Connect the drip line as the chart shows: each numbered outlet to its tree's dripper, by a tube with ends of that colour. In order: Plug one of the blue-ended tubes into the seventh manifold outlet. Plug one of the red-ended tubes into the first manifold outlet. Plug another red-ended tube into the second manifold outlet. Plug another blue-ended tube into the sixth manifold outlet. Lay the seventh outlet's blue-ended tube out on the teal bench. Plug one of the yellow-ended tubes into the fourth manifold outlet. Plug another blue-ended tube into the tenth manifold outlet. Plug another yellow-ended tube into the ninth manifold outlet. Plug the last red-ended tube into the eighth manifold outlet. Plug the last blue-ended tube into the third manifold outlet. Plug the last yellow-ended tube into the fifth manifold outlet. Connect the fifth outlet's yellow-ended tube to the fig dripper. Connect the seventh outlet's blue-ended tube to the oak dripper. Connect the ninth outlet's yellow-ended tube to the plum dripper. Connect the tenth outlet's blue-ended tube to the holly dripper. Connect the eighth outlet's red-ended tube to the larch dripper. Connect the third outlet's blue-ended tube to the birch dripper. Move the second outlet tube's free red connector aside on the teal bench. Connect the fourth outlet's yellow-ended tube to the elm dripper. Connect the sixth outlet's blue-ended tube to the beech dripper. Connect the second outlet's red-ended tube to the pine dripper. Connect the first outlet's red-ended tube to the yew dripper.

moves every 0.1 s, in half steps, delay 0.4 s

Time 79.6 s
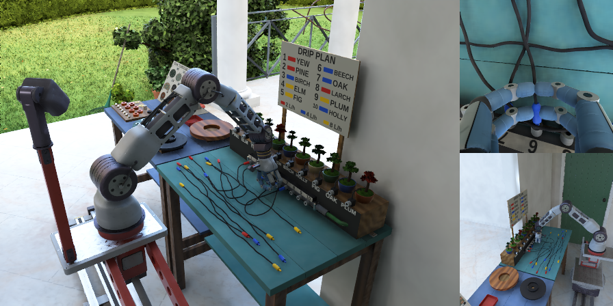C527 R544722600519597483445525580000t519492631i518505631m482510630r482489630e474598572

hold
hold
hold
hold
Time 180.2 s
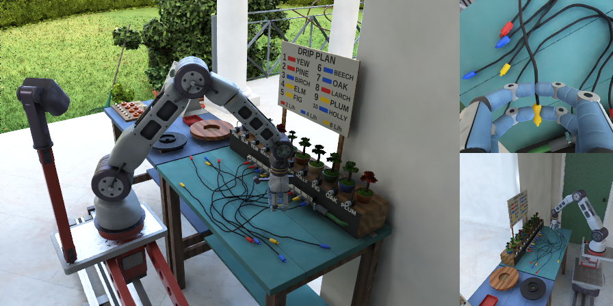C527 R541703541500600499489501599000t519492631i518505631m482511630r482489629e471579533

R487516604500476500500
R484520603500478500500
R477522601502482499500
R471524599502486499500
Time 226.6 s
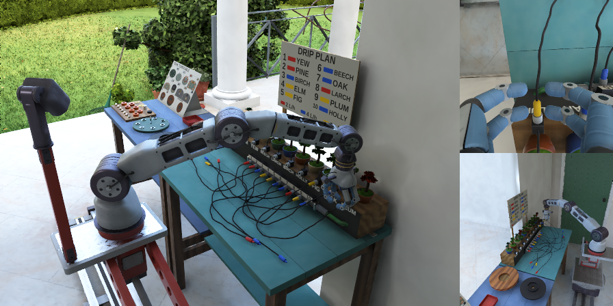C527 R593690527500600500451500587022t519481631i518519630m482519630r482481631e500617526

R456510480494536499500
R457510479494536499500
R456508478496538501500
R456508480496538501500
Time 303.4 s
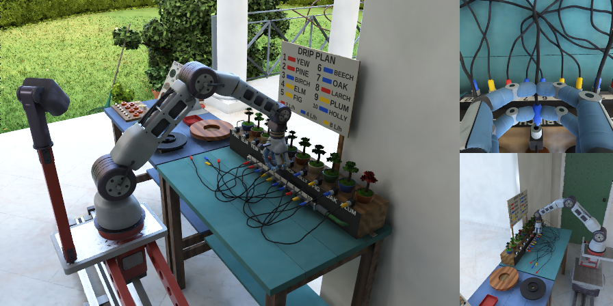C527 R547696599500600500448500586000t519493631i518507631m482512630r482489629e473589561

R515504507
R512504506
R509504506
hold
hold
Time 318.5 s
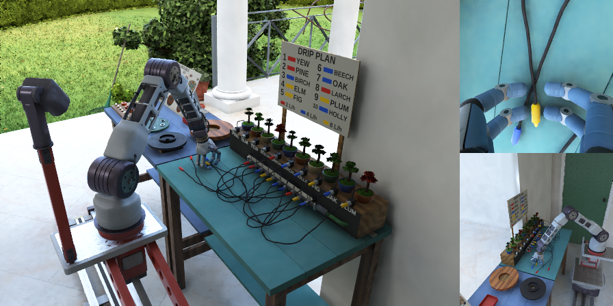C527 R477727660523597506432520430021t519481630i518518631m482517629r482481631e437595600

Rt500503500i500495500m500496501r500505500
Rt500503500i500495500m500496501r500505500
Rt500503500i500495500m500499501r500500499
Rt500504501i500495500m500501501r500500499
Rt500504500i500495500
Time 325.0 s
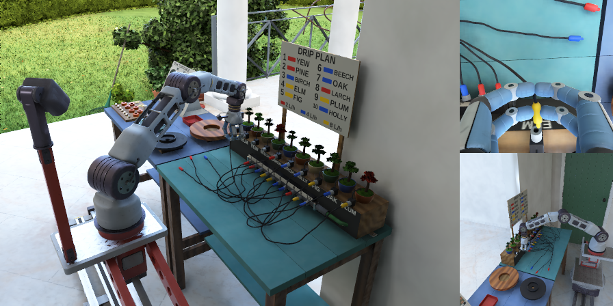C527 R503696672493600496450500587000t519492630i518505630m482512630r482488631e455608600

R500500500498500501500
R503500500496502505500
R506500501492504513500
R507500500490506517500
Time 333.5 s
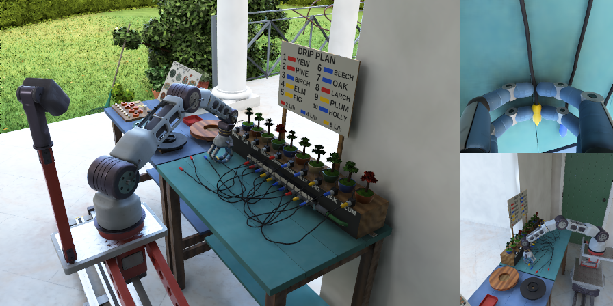C527 R487728673481598492414480453002t519490630i518508631m482513631r482488630e454621608

Rt500512491i500481485m500481489r500519489
Rt500516488i500476480m500477484r500523484
R501492502t500515489i500477481m500478485
R504474502t500515489
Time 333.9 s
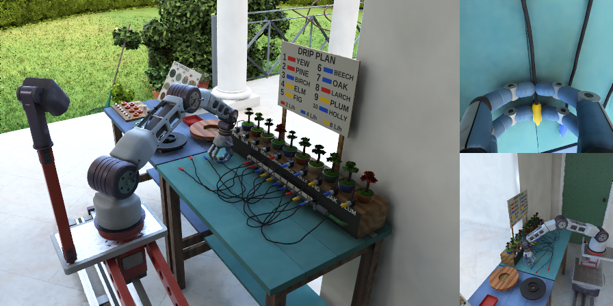C527 R487728673481598492414480453000t519491631i518507632m482514631r482487631e454621608

R511446504500502500500
R515428504500506500500
R516434501502518499500
R513450498502530496500
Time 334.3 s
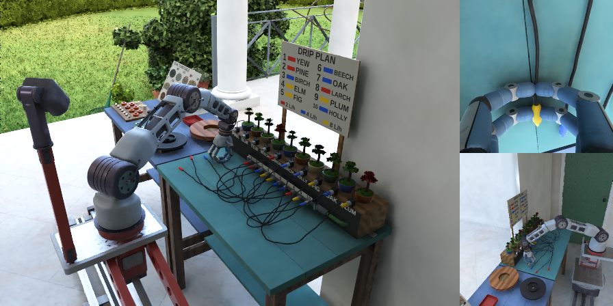C527 R487727673481598492414480453000t519492630i518506631m482511629r482489629e454621608

R509468496502536496500
R508476497502538496500
R506482495499538496500
R508482494501538494500
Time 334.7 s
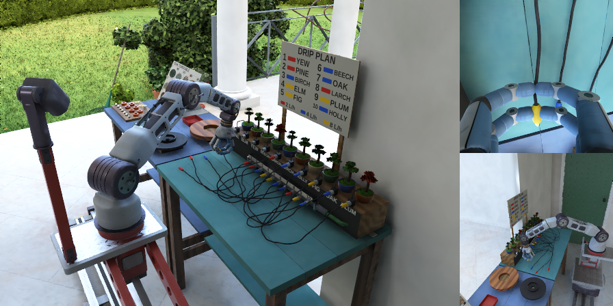C527 R490715674481598493411480459000t519492630i518506631m482511629r482489629e454616605

R508482494501538494500
R508480494501538494500
R506482495499538496500
R505480494499538496500
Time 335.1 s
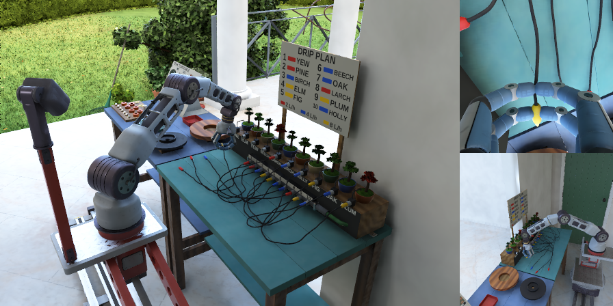C527 R491709673484599499403484484000t519492630i518506631m482511629r482489629e453609602

R506482495498538494500
R506482495498538494500
R506484495498538497500
R506480495498538497500
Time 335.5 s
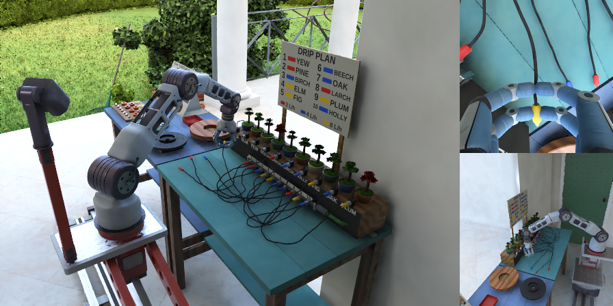C527 R493705672488599503402488512000t519492630i518506631m482511629r482489629e452604599

R508480497496538495500
R508482497496538495500
R506482495496538495500
R506482495498538497500
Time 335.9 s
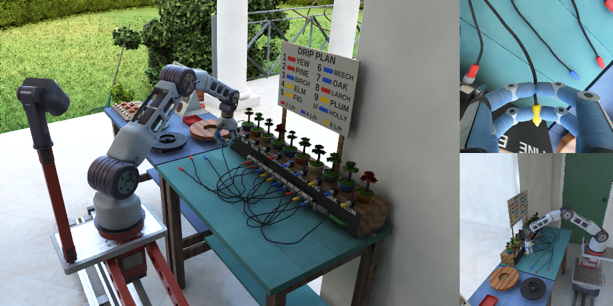C527 R495701671493600504409491540000t519492630i518505631m482511629r482489629e451600597

R506480498498538497500
R509484498496538498500
R514492502496532498500
R523502508496526498500
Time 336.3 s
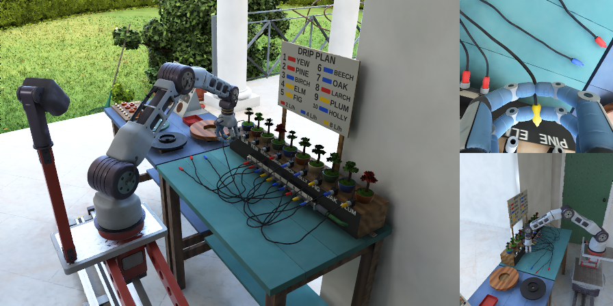C527 R496698669497600503423496564000t519492630i518505631m482511629r482489629e450598595

R527508513
R525512514500506500500
R516510508500502500500
R505504504
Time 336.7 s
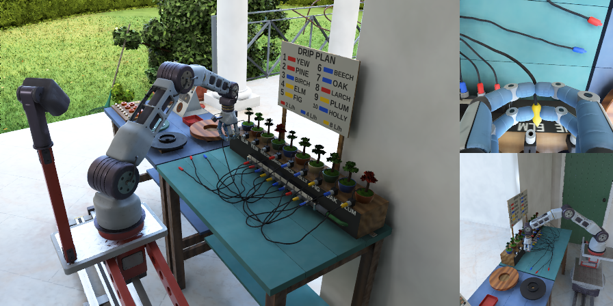C527 R499694669500600501443499582000t519492631i518505631m482511629r482489629e450598595

hold
hold
R506504501
R511506504500502500500
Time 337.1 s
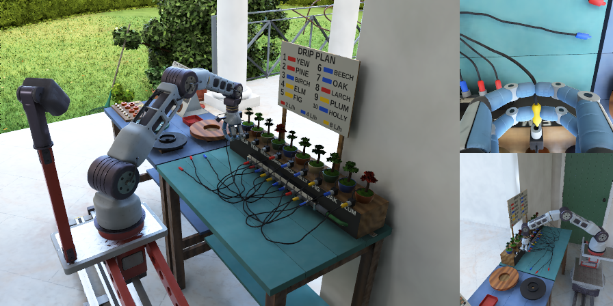C527 R503696671500600500449500586000t519492631i518505631m482511629r482489629e453603598

R514508505
R512506506
R511506504
R509502506
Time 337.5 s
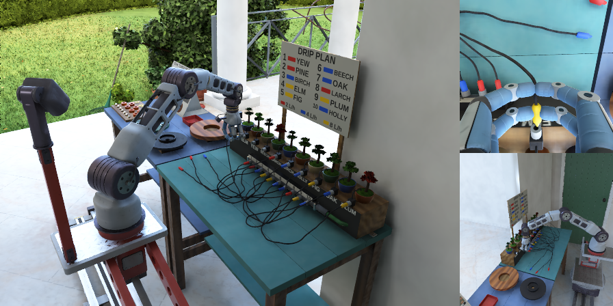C527 R504697672500600500448500586000t519492631i518505631m482511629r482489629e453604598

hold
hold
R501500502i500476481
hold
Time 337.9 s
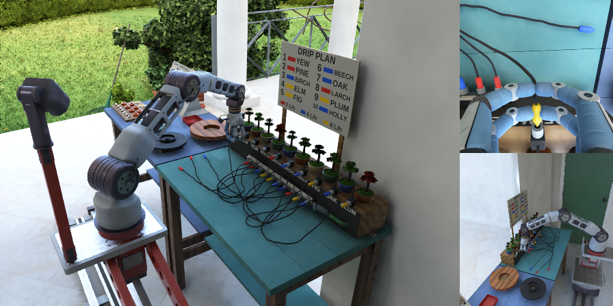C527 R506698673500600500449500586000t519492631i518505631m482511629r482489629e454607599

hold
R505498504t500516488
R508496507
R510496507
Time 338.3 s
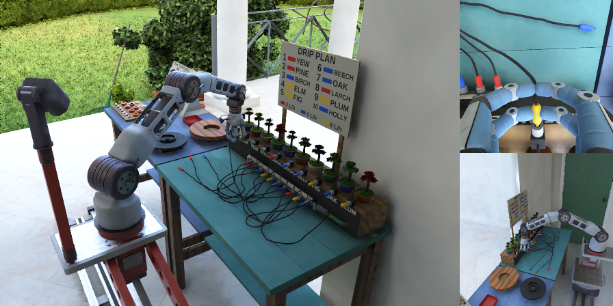C527 R507698673500600500449500586000t519492631i518505631m482511629r482489629e455607599

R513496508r500523485
hold
hold
Rm500478485
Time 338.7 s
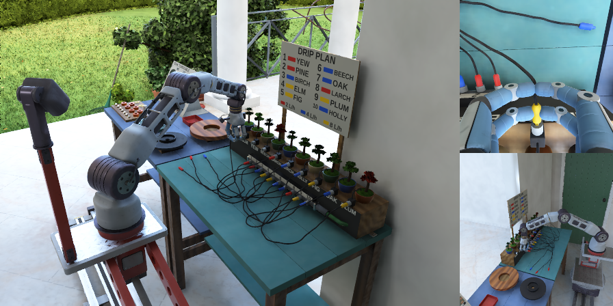C527 R507698673500600500449500586000t519492631i518505631m482511629r482489629e455608600

hold
hold
R500498500
R497498500
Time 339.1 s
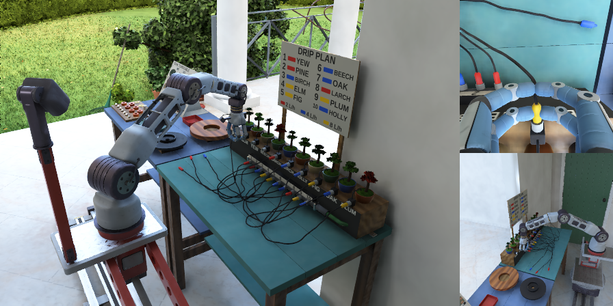C527 R509698674500600500449500586000t519492631i518505631m482511630r482489630e456609600

R497498500
hold
hold
Rt500514490i500479484m500480487r500520487
Rt500504495i500492493m500490494r500510494
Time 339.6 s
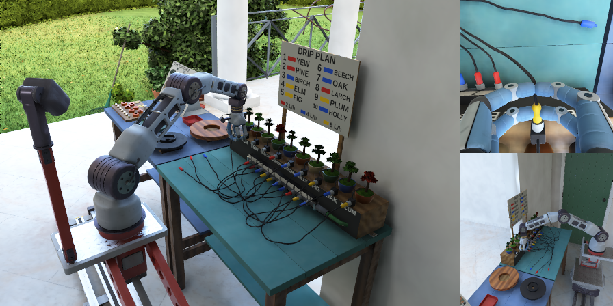C527 R508698674500600500449500586000t519492631i518505631m482511630r482489630e456609600

Rt500494499i500507498m500503499r500497499
Rt500490501i500513500m500507501r500492501
Rt500489501i500515501m500508501r500491501
Rt500494501i500510502
Ri500503500m500503500r500497500
Rr500501500
R499494498t500501500m500499500r500501500
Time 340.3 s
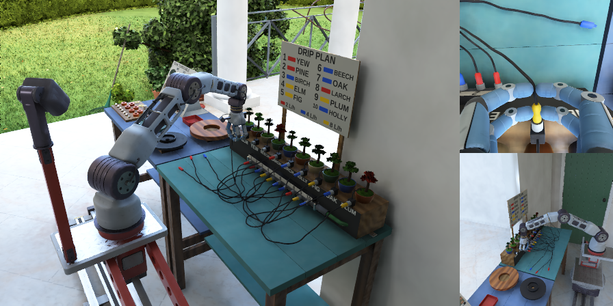C527 R508698674500600500449500586007t519487630i518510629m482514629r482486630e456609600

R496482498
R489466496500498500500
R477448492499492498500
R464452492499482498500
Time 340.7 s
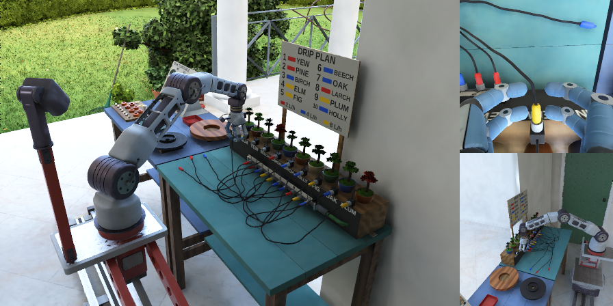C527 R508698674500600500449500586022t519481631i518519630m482519630r482481631e455609600

R455478493496472498500
R454500494495466496500
R450504497495464496500
R450506497495464496500
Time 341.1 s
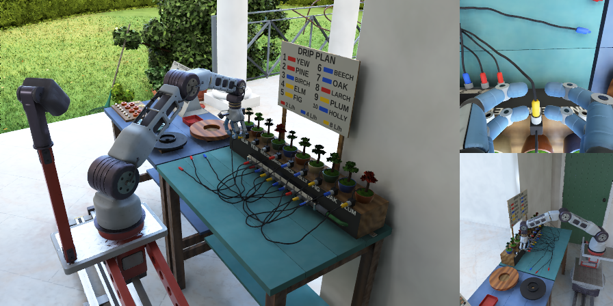C527 R506691673501600500447500585021t519482631i518519630m482518631r482481631e453604598

R450506497495464496500
R452506496496464495500
R452508496496464495500
R454512499496464495500
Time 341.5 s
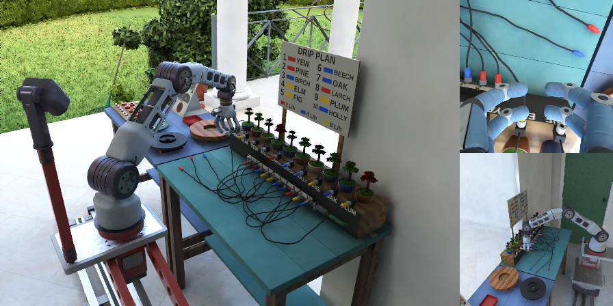C527 R496688672503600498429504570021t519482631i518519630m482518631r482481631e447597597

R458518504498464497500
R464526504499464496500
R468532507498464494500
R474536509498464494500
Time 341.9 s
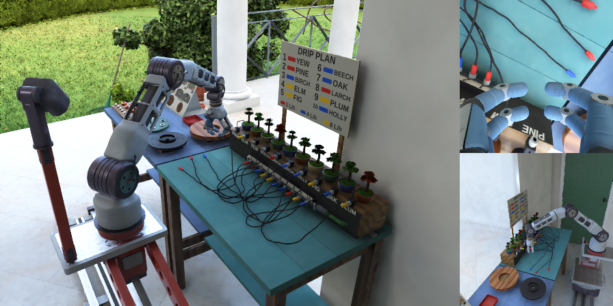C527 R486690671507600496413508549021t519482631i518519630m482518631r482481631e440592596

R478544514499464496500
R479548513499466496500
R481550514501464494500
R481550514501464494500
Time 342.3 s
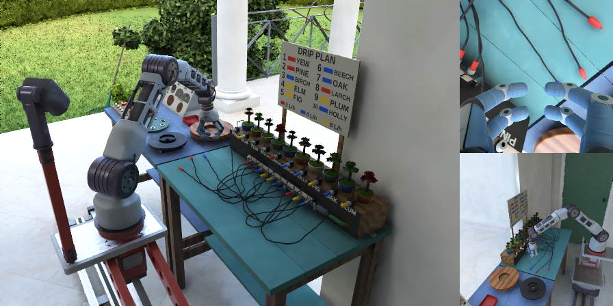C527 R478695672512599497404512524021t519482631i518519630m482518631r482481631e435591597

R481550514501464494500
R482548513501466494500
R484542512502468496500
R488534511502474496500
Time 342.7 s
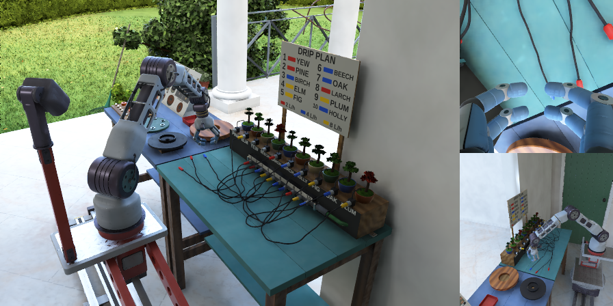C527 R474705675516599500401516498021t519482631i518519630m482518631r482481631e433594600

R492524506500484497500
R495514504502492499500
R498504501502496499500
hold
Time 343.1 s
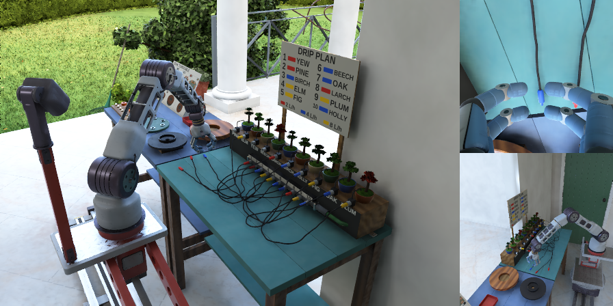C527 R470715678519598505406519473021t519482631i518519630m482518631r482481631e431597604

hold
hold
R503510500
R504522502
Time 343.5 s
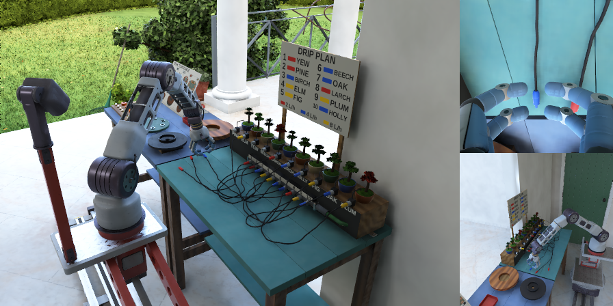C527 R469718679520598507409521465021t519482631i518519630m482518631r482481631e431598605

R507536502
R508540501
R508536501
R506526501
R503516500
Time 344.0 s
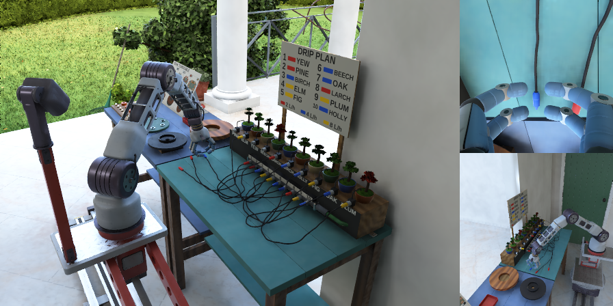C527 R469720679520598508409521465021t519482631i518519630m482518631r482481631e431600606

R500506500i500500501
Rm500501501
hold
Rt500501500i500500502m500500501r500502500
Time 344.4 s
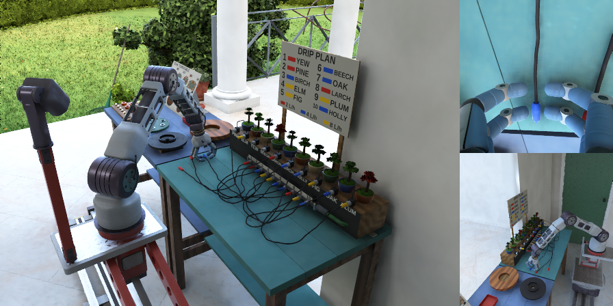C527 R471728680520598508409521465021t519482631i518518630m482518630r482481631e433604608

Rt500505500i500496501m500496501r500505500
Rr500505500
Rt500504500i500496501m500496501r500505500
Rt500503500i500496501m500496501r500505500
Rt500503500i500496501m500495500r500505500
Rt500503500i500496501m500495500r500501500
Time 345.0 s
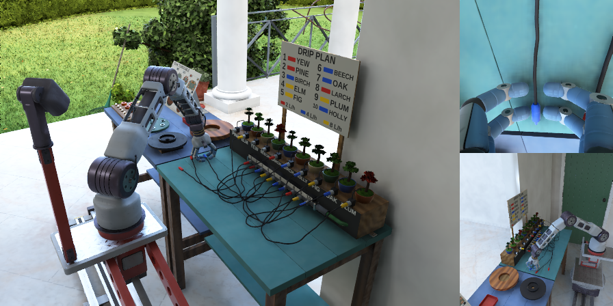C527 R471728680519598508408521466015t519485631i518516630m482516630r482484631e433604608

Rt500504500i500495500m500501500
Rt500504500i500495500m500501500r500500499
Rt500504500i500495500
Rt500504500i500495500
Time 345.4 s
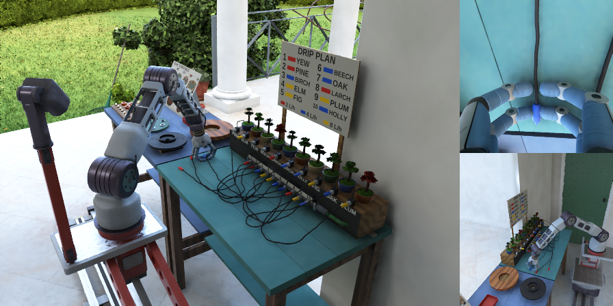C527 R471728680519598508408521466007t519489631i518512631m482512631r482488631e433604608

Rt500505500i500494500
Rt500503499i500497499
Rt500506494i500490493m500490495r500510495
R500506500500500500500t500512490i500481486m500481489r500518489
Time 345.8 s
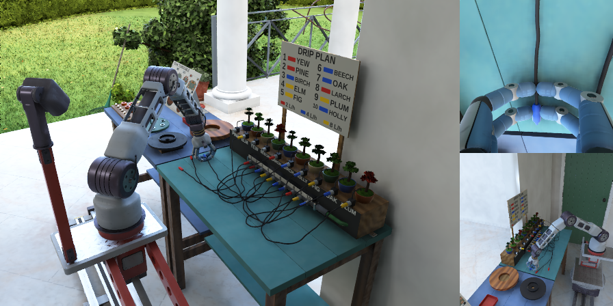C527 R471728680519598508408521466000t519493631i518508631m482512631r482487631e433604608

Rt500514489i500478484m500479487r500521487
R500502500m500480486
R499492498t500515489i500478484m500479486r500521486
R496478498t500515488i500477483m500478485
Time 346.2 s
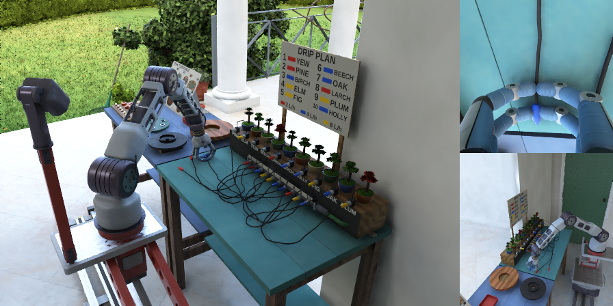C527 R471728680520598507408521466000t519493632i518508631m482511630r482489630e433604608

R492452496500502500500t500516488r500522485
R491432492500504500500t500516487i500476482m500477483r500523484
R501420484498514501500
R516418478498522504500
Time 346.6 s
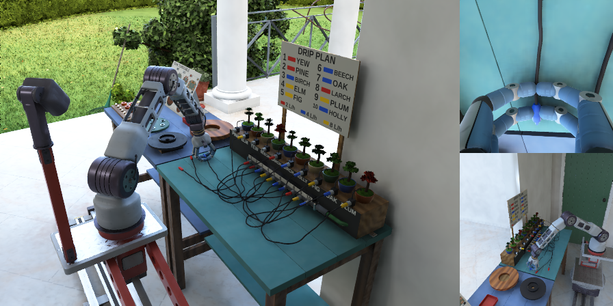C527 R470727679519598507408521466000t519493631i518507631m482511631r482489630e433604608

R527422473499530506500
R535430470499534506500
R541440468499536506500
R544446465499536506500
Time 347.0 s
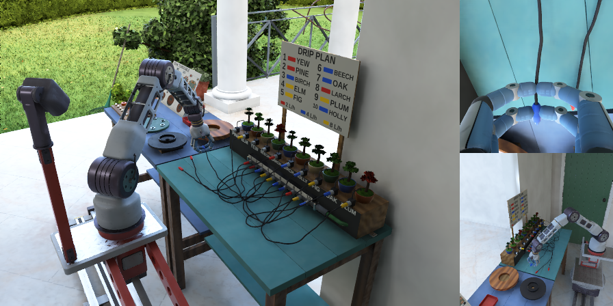C527 R470712677519598506406520472000t519494631i518507631m482511631r482489630e431596603

R546454461499536506500
R550464456499536506500
R558476450499536506500
R562486447501536504500
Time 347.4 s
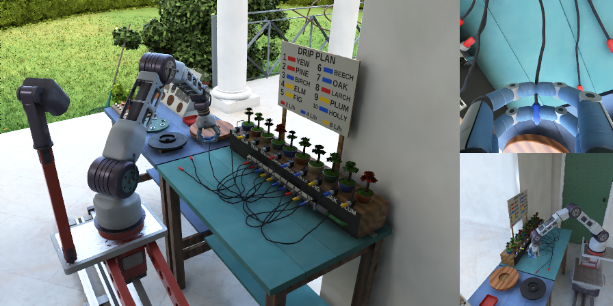C527 R477698670516599501401516496000t519494631i518507631m482511631r482489630e433589596

R567492446501536504500
R567496443501536504500
R564502445502536506500
R561502448502536506500
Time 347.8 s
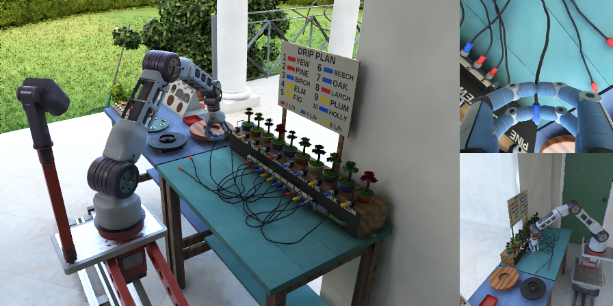C527 R488691660512599498403512522000t519494631i518507631m482511631r482489630e438586590

R556504451501536504500
R551504455502536503500
R546504461502536503500
R541506465504536505500
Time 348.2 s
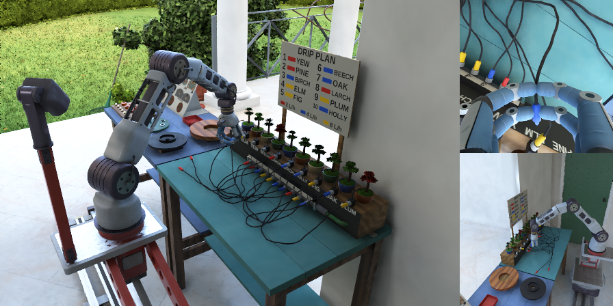C527 R502691648507600497412508547000t519494631i518507631m482511631r482489630e446585584

R538506467505536504500
R539506469504534502500
R540512480504528502500
R542520494504522502500
